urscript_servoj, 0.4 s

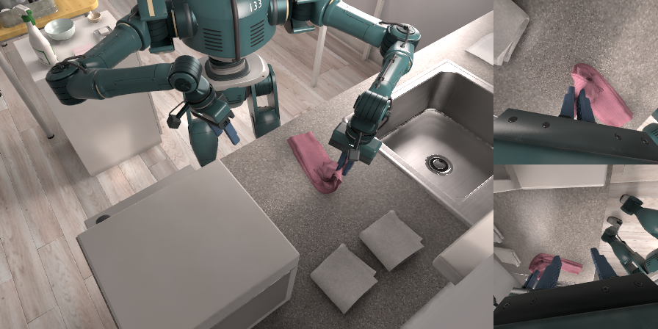R joints 92 43 -77 113 -80 82 -54, 419 -86 154, 7 35 -94, -82 -52 -25, 56. L joints 86 41 -82 85 90 -87 -4, 535 198 73, 4 -14 -99, -74 -67 6, 7. Torso joints 407. Base. Camera 1049 -163 848, -60 12 -79, 22 98 -2
servoj([1.6018, 0.7573, -1.3522, 1.9710, -1.4008, 1.4253, -0.9404]) # right
rq_move(125) # right
servoj([1.4975, 0.7171, -1.4387, 1.4833, 1.5784, -1.5257, -0.0712]) # left
rq_move(240) # left
set_torso([0.407])
set_base([0.000, 0.000, 0.0000])

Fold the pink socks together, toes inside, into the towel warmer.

servoj([1.6172, 0.7566, -1.3575, 1.9673, -1.3890, 1.4262, -0.9406]) # right
servoj([1.6134, 0.7412, -1.4667, 1.7631, 1.5438, -1.5977, -0.0473]) # left
rq_move(243) # left
set_torso([0.403])
set_base([0.000, 0.000, 0.0002])
